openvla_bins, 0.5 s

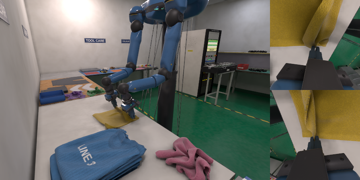R -165 128 1137, 23 85 47, -73 47 -50, 5. L -17 183 953, 24 85 47, 73 -48 50, 4. Base. Camera 1278, -1 -96 -29

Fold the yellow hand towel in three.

127 129 127 120 124 137 72 127 129 126 119 125 139 72 128 128 128
